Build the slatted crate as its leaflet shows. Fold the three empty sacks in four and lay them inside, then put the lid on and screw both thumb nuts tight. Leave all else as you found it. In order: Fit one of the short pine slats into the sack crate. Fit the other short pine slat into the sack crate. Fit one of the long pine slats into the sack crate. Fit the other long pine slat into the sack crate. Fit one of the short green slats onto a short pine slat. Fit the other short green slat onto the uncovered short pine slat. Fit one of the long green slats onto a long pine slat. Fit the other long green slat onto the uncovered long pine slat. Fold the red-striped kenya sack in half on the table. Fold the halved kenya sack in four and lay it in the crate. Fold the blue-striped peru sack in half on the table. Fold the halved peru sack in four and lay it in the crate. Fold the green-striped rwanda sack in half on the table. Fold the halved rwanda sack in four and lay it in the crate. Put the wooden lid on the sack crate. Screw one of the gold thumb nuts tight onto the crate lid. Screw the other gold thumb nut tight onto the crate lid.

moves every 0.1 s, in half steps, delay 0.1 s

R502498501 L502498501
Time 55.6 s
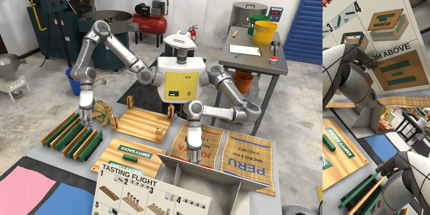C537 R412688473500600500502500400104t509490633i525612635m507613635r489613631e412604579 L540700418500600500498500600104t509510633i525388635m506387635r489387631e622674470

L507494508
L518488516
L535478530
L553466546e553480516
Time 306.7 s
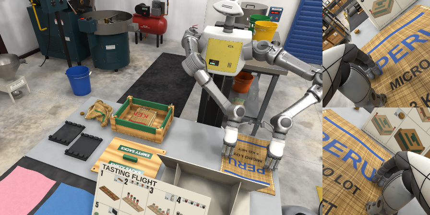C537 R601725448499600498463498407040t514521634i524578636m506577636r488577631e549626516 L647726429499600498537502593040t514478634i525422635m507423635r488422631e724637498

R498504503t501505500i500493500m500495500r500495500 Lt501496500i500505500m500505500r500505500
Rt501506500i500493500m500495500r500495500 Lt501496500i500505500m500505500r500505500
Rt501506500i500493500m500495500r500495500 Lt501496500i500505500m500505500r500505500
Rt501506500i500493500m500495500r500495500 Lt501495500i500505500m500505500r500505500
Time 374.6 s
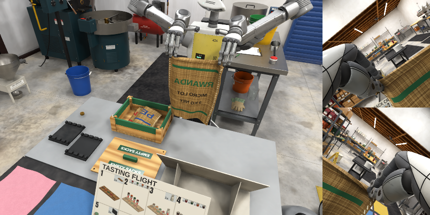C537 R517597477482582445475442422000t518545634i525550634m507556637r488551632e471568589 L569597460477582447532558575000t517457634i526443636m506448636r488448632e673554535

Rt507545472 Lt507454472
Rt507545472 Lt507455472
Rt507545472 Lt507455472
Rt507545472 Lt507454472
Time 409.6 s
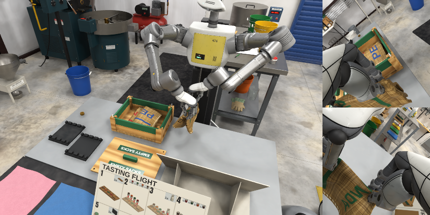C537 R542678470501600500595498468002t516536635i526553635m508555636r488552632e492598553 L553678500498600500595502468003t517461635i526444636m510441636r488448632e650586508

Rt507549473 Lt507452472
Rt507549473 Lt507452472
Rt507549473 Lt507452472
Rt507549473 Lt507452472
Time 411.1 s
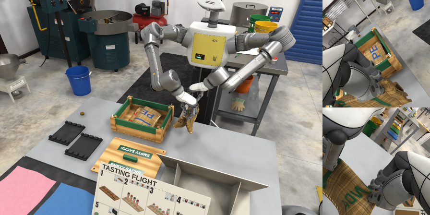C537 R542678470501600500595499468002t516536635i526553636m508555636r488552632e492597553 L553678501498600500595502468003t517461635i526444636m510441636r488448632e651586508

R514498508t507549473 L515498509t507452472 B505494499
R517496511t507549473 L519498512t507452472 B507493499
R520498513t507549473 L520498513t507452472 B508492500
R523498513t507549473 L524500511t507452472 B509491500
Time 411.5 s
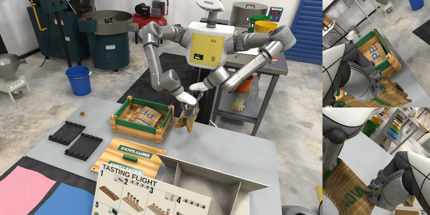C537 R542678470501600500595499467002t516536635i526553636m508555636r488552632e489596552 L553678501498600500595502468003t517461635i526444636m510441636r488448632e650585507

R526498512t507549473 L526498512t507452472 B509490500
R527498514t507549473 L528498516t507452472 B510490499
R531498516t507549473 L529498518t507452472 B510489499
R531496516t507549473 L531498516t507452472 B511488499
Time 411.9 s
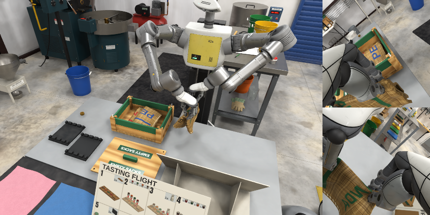C537 R542678470501600500595499467002t516536635i526553636m508555636r488552632e486595549 L553678501498600500595502468003t517461635i526444636m510441636r488448632e650584506

R531498516t507549473 L531500516t507452472 B511488500
R532498517t507549473 L532498514t507452472 B512488500
R533498516500498500500t507549473 L533498516t507452472 B512488499
R533496516t507549473 L533498516t507452472 B512487499
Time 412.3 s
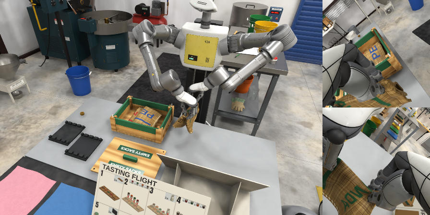C537 R543678470501600500594499467002t516536635i526553636m508555636r488552632e481593546 L553678501498600500595502468003t517461635i526444636m510441636r488448632e650584505

R531498516t507549473 L529498518t507452472 B511488499
R528498516t507549473 L528498516t507452472 B510488500
R528496516t507549473 L528498516t507452472 B510489500
R527496514t507549473 L528498516t507452472 B510490500
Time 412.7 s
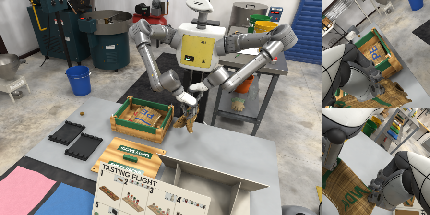C537 R542678470501600500595499467002t516536635i526553636m508555636r488552632e477591543 L553678501498600500595502468003t517461635i526444636m510440636r488448632e649583504

R524498511t507549473 L525498514t507452472 B509491499
R523500510t507549473 L523500510t507452472 B508492499
R517498511t507549473 L520498510501498498500t507452472 B507492499
R514498511t507549473 L515498509t507452472 B506493500
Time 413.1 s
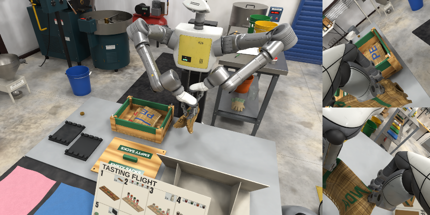C537 R543678470501600500595499467002t516536635i526553636m508555636r488552632e474590541 L553678501498600500595502467003t517461635i526444636m510440636r488448632e649582503

R511498509t507549473 L510498510t507452472 B505495500
R508498506t507549473 L508498509t507452472 B503497500
R506498505t507549473 L508498506t507452472 B502498500
R504498505500498500500t507549473 Lt507452472
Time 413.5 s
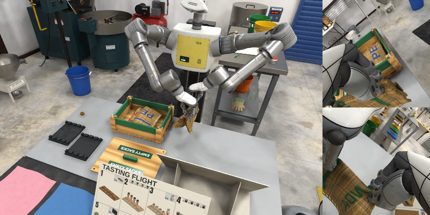C537 R542678470501600500594499467002t516536635i526553636m508555636r488552632e472589539 L553678501498600501595502468003t517461635i526444636m510441636r488448632e649582503

Rt507549473 Lt507452472
Rt507549473 Lt507452472
Rt507549473 Lt507452472
Rt507549473 Lt507452472
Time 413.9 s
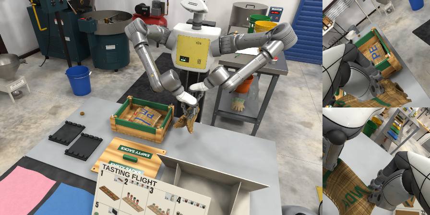C537 R543678470501600500595499468002t516536635i526553636m508555636r488552632e472589539 L554678501498600501595502468003t517461635i526444636m510440636r488448632e649582503

Rt507549473 Lt507452472
Rt507549473 Lt507452472
Rt507549473 Lt507452472
Rt507549473 Lt507452472
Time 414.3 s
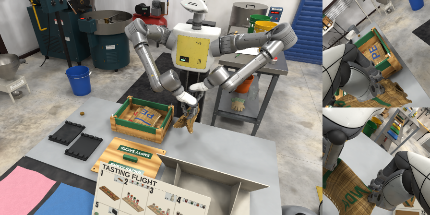C537 R543678470501600500595499468002t516536635i526553636m508555636r488552632e472589539 L554678501498600501595502468003t517461635i526444636m510440636r488448632e649582503

Rt507549473 Lt507452472
Rt507549473 Lt507452472
Rt507549473 Lt507452472
Rt507549473 Lt507452472
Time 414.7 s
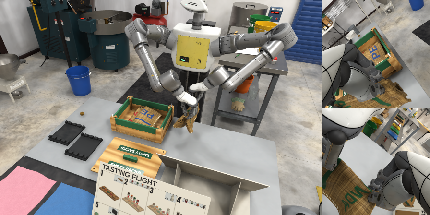C537 R543678470501600500595499468002t516536635i526553636m508555636r488552632e472589539 L554678501498600501595502468003t517461635i526444636m510440636r488448632e649582503

Rt507549473 Lt507452472
Rt507549473 Lt507452472
Rt507549473 Lt507452472e508522493
Rt507549473 Lt507452472e516538489
Rt507549473 Lt507452472e521544489
Rt507549473 Lt507452472e519544489
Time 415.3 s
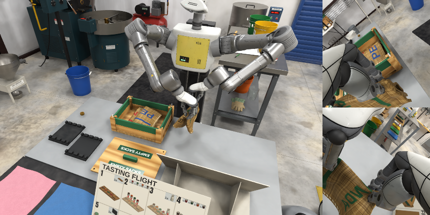C537 R543678470501600500595499468002t516536635i526553636m508555636r488552632e472590539 L553678501498600501595502468003t517461635i526444636m510440636r488448632e651585503

R496498505t507549473 L495498504t507452472e511538489
R489498507t507549473 L488498506t507452472
R477500510t507549473 L477500510t507452472
R462500513t507549473 L463500515t507452472
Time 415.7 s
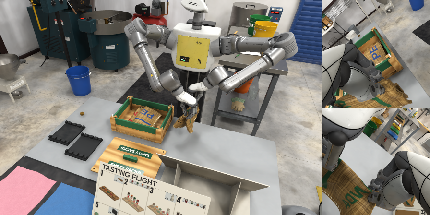C537 R542678471501600500595499468002t516536635i526553636m508555636r488552632e471589539 L552678501498600501595502468003t517461635i526444636m510440636r488448632e653591501

R451500518t507549473 L453500519t507452472
R447502520t507549473 L447502520t507452472
R448502518t507549473 L447502520t507452472
R448502518t507549473 L447502520t507452472
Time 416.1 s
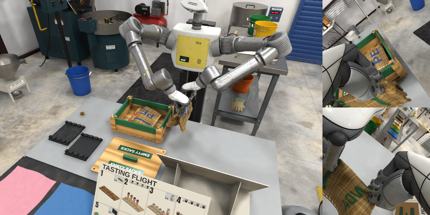C537 R532679474502600499595498468002t516536635i526553636m508555636r488552632e464589543 L542678504499600501595502468003t517461635i526444636m510440636r488448632e644590498

R448500518t507549473 L448502521t507452472
R447500520t507549473 L448502521t507452472
R447502520t507549473 L447502520t507452472
R447504520t507549473 L447504520t507452472
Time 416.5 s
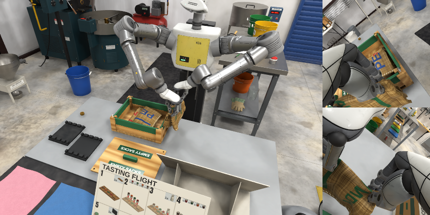C537 R521679478502600499595498468002t516536635i526553636m508555636r488552632e456589548 L532679508499600501595502468003t517461635i526444636m510441636r488448632e632588495

R448504521t507549473 L448504521t507452472
R450504519t507549473 L450504522t507452472
R450504519t507549473 L450504522t507452472
R448504521t507549473 L450504522t507452472
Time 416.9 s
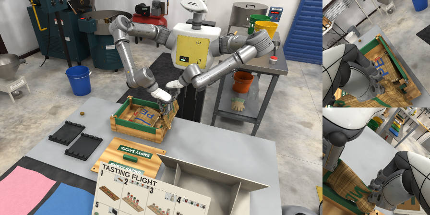C537 R510681481502600499595498468002t516536635i526554636m508555636r488552632e449590553 L521680512499600501595502468003t517461635i526444636m510441636r488448632e620587494

R450504522500500500500t507549473 L448504521498500499500t507452472
R451504520t507549473 L450506522t507452472
R450504519498500499500t507549473 L448506521497500498500t507452472
R450504519500498497500t507549473 L450504522498500496500t507452472
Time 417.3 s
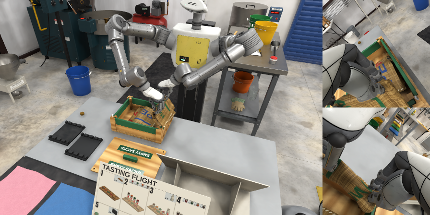C537 R499682485502600499595498467002t516536635i526554636m508555636r488552632e442591559 L510682515500600500595500468003t517461635i526444636m510441636r488448632e607586495

R450504519500498497500t507549473 L450504522498500496500t507452472
R451506520t507549473 L450504522498500496500t507452472
R453506519498500499500t507549473 L451508520498500496500t507452472
R453508519500500497500t507549473 L451510520498500496500t507451472
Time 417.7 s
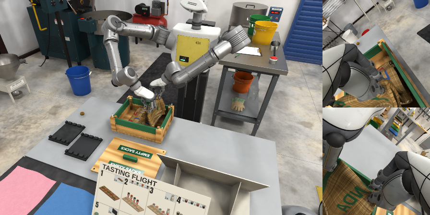C537 R488683489504600498595496468002t516536635i526554636m508555636r488552632e435593565 L499683519504600499595496468003t517461635i526444636m510441636r488448632e593585498

R455514519500500497500t507549473 L453514519496500495500t507451472
R457520517498500496500t507549473 L455520519496500495500t507451472
R457526517499500494500t507549473 L458524518498500496500t507451472
R459526517499498494500t507549473 L458526518498500496500t507451472
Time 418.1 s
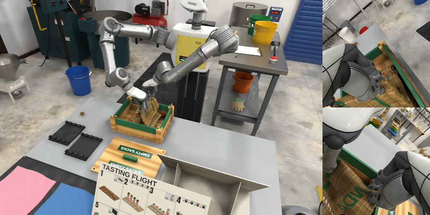C537 R478687493507600497594492468002t516537634i526554636m508556636r488552632e429597571 L489687523508600497594492468003t517461635i526444636m510441636r488448632e579585502

R459526517496498495500t507549473 L458528518496500495500t507451472e444530517
R458526518496500495500t507549473 L458528518496500495500t507451472
R458528518498500496500t507549473 L458528518498500496500t507451472
R459530517498500496500t507549473 L461530518498500496500t507451472
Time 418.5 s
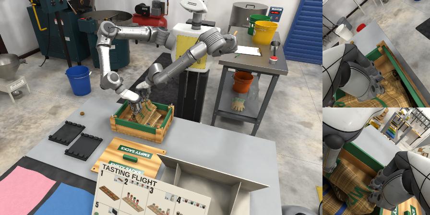C537 R469693496512599496594487468002t516537634i526554636m508556636r488552632e424604577 L479693527512599496594488468003t517461635i525444636m510441636r488448632e568590506

R462532513498500496500t507549473 L462532516498500496500t507451472
R463532515500498497500t507549473 L462532513498498496500t507451472
R465532516500498497500t507549473 L465534513t507451472m495517492
R465532513500500497500t507548473e495528504 L466532514497500498500t507451472
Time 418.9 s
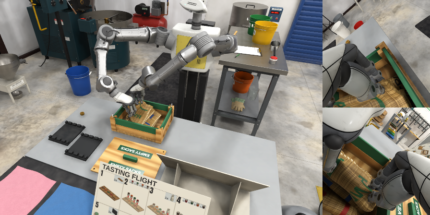C537 R461700499515599495594485468002t516537635i526554636m508556637r488552632e421610580 L471700530515599495594484469003t516462635i525444636m510441636r488448632e558596511

R471528511t507548473e497524500 L470528512t507451472
R481518508498500499500t507548473e500516497 L478520508498500499500t507451472
R491510505t507548473e501512496 L491510505t507451472
R498502503t507548473e501510496 Lt507451472
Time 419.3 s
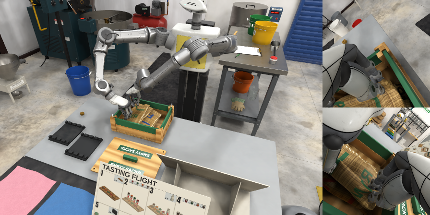C537 R455706501517598494593482468002t516537635i526554636m508556637r488552632e419615581 L465706532517598494593482469003t516462635i525445636m510441636r488448632e551603515

R502498501t507548473 Lt507451472
Rt507548473 Lt507451472
Rt507548473 L502500501t507451472
Rt507548473 Lt507451472
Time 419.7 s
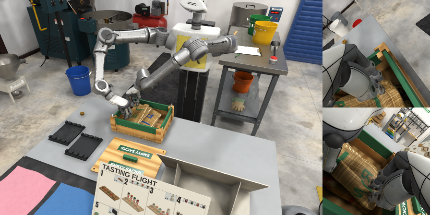C537 R454706501516598494593483468002t516537635i526554636m508556637r488552632e419615582 L465706532516598494593483469003t516462635i525445636m510441636r488448632e550603515

Rt507548473 Lt507451472
Rt507548473 Lt507451472
Rt507548473 Lt507451472
R504496501t507548473 L507498501t507451472
R506496499t507548473 Lt507451472
Rt507548473 Lt507451472
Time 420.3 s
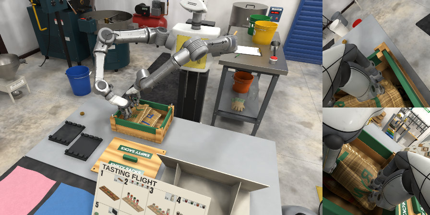C537 R455706501516598494593483468002t516537635i526554636m508556637r488552632e419615582 L465706532516598494593483469003t516462635i525445636m510441636r488448632e550603515

Rt507548473 Lt507451472
Rt507548473 Lt507451472
Rt507548473 Lt507451473i493527486
Rt504537482i494482491m498491494r500506501 Lt505463482i496517492m496509495r500494501
Rt500508496i499506500m499511499r500515501 Lt500491495i499491500m497492498r500484501
Rt497484499i499525500m499520499r500526500 Lt497516500i502476500m499478500r501474500
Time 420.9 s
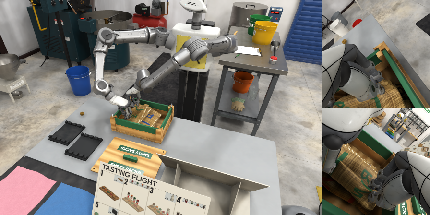C537 R455706501516598494593483468002t516537634i526555636m508557637r488553632e419615582 L465706531516598494593483469004t516462635i523444636m509441636r488447632e550603515

Rt496478500i499525500m499525499r500528500 Lt496524500i506475499m499481500r501474499
Rt496475500i498526497m499520499r500517499 Lt496527500i504478498m499482500r500484499
Rt498490500i499511498m499509499 Lt498511499i501492499m499492499r500492499
Rt500499500i499503500m500502500 Lt500501500i500499500m500496500
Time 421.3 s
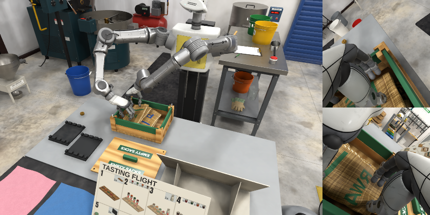C537 R455706501516598494593483468040t514522634i526578636m507579635r488581633e419615581 L465706532516598494593483469041t514478635i525420636m507421636r489420632e550603515

Ri500498501
L502496501
R500498503 Lm500501500
hold
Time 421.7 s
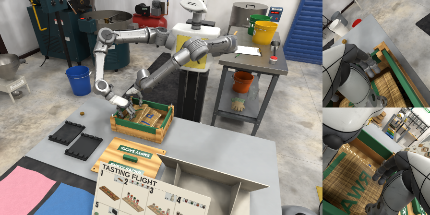C537 R455706501516598494593483468050t513518634i525584635m507584635r488584632e419615581 L465706531516598494593483469051t513483634i525416635m507416635r489416631e550603515

R502496501
hold
R502496501
L502498501
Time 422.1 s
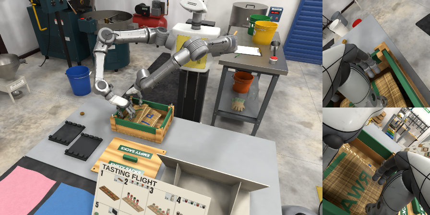C537 R454706501516598494593483468050t513518634i525584635m507584635r488584632e419615582 L465706531516598494593483469050t513482634i525416635m507416635r489416631e550603515

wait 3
L503496502
hold
hold
L502498501
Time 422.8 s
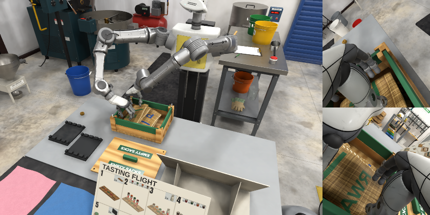C537 R454706501516598494593483468050t513518634i525584635m507584635r488584632e419615582 L465706532516598494593483469050t513482634i525416635m507417635r489416631e550603515

Rt500501500i500499500m500499500r500498500
R503490502t500502500 L503492502
R503482502500500503500t501513498i500493499m500496499 L504484501500500503500
R504466501502500504500t500502500i500498500m500498500 L504468501502500504500
R507454501502500507500t500509499i500495500m500497500 L507456501502500507500
R508446499504500508500t499495501i500502501m500500501 L507450501502500507500
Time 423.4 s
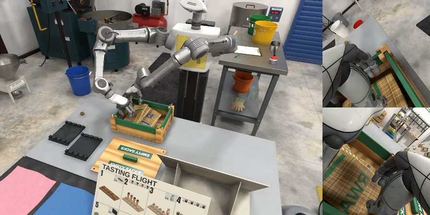C537 R454704501515599494593484468040t514525633i525580635m507582635r488582632e419612582 L465704532515599494594484469050t513482634i525416635m507417635r489416631e552601515

R507444501504500508500i500501500 L508448499502500507500
R506450499502506507500 L518450496502500507500
R506458499501514506500 L530458490502498507500
R506470499502522504500 L549468482502496507500
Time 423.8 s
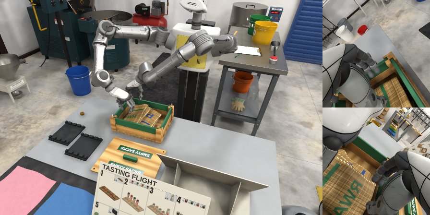C537 R455692501509599496594490466043t514521634i525581635m507581636r488582632e420603583 L466693531510599496594489468050t513482634i525416635m507417635r489416631e557594512

R507480498503530502500 L568476474504494505500
R507486498502536501500 L580482468502492504500
R507488498500538500500 L583486468502492504500
R506488499500538500500 L584488469502492504500
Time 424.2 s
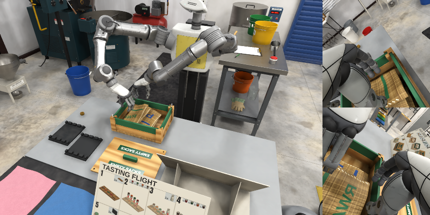C537 R456688500507600496585492448044t514521634i525581635m507581636r488582632e420598588 L479687526505600498596494472050t513482634i525416635m507417635r489416631e570587506

R505486496500536503500 L584488469502492504500
R507486498500536503500 L586486468500492503500
R507486498500536503500 L586486468500492503500
R505488496502538501500 L583490468502492504500
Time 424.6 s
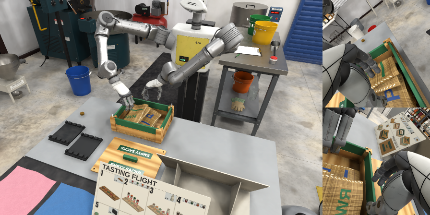C537 R456685499505600495568494427044t514521634i525581635m507581636r488582632e420593591 L496685519502600499598498478050t513482634i525416635m507417635r489416631e588582500

R506488495500538500500 L583498465502492504500
R506490492499536502500 L582506462500490503500
R506492492496536502500 L582510462500488503500
R506496489496536502500 L581512464502488504500
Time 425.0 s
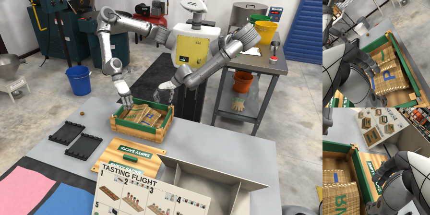C537 R457683498503600495545494411044t514521634i525581635m507581636r488582632e423586591 L513684511498600500599502485050t513482634i525416635m507417635r489416631e606582497

R505498486494536501500 L579514463501488506500
R508498483494536501500 L581514461499488504500
R508496483493536499500 L581514461500488503500
R505498484493536499500e516494472 L578514464500488503500
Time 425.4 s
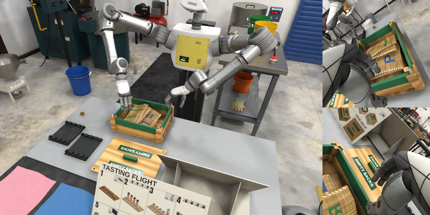C537 R458683494501600491520491402044t514521634i525581635m507581636r488582632e427581588 L529687503495600500600505494050t513482634i525416635m507417635r489416631e625586495

R504498485494536501500e514500473 L574512466499490504500
R505498486494536501500e511506473 L555508474500492503500
R505500486494536501500e509512472 L538506484502494501500
R505502481494536501500e509518466 L518504493
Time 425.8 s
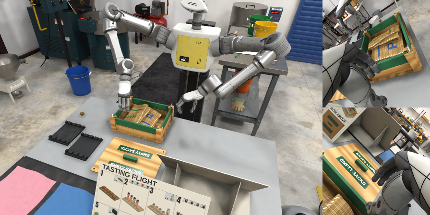C537 R458683491498599486493486401044t514521634i525581635m507581636r488582632e429580584 L544690496492600499600508501050t513482634i525416635m507417635r489416631e643591497

R504502475496532502500e509522462
R507508458500522500500e514528453 L499498502
R509516439503514500500e514540445
R513520424504506498500e517552439
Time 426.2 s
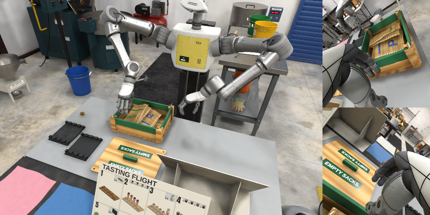C537 R459683486495599485473484405044t514521634i525581635m507581636r488582632e431584576 L546691495492600500600508502050t513482634i525416635m507417635r489416631e645592497

R515524415507502498500e519560436
R513524411507500498500e529556434
R513524411507498498500
R513524411507498498500
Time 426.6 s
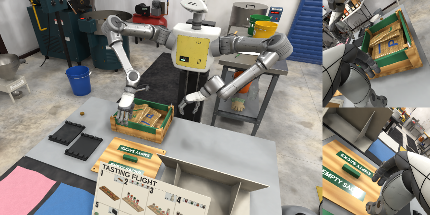C537 R461690467497600491468491406044t514521634i525581635m507581636r488582632e436594564 L546691495492600500600508502050t513482634i525416635m507417635r489416631e645592497

R514522410507500498500e558546428
R512522413506500499500e560552433
R510522419504500498500e566546437
R509514436501498498500e560534448
